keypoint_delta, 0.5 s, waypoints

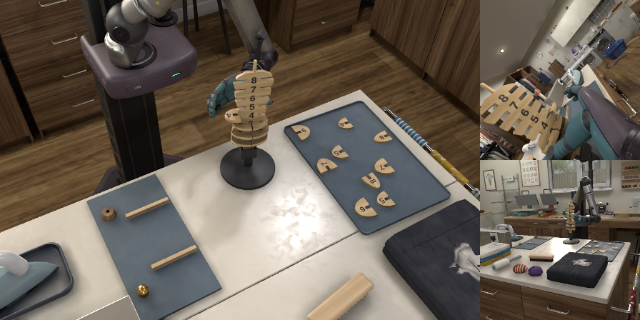R 16 876 943, 22 0 -98, -97 -6 -22, 96, tips 15 -26 115, 21 119 116, 4 118 118, -13 118 115, -28 113 96. Base. Camera 1950, 1 75 66, 100 -1 0

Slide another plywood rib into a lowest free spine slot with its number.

R510499463500501499500498500t500509505i500489506m500492504r500493504l500495504
